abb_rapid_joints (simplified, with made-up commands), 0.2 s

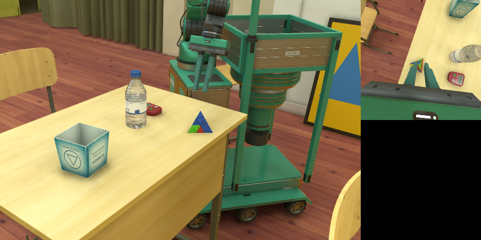R joints -77 19 9 114 18 28 22, 401 523 155, 23 29 -93, 78 -62 0, 23. Camera 759 1650 587, -23 -88 -43, -97 23 4
MoveAbsJ [-76.6,19.0,9.2,113.7,17.7,27.8,22.1], v10, fine, tool0;
g_MoveTo 23.0;

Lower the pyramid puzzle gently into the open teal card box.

MoveAbsJ [-77.0,21.2,9.4,113.7,17.8,25.1,22.5], v150, fine, tool0;
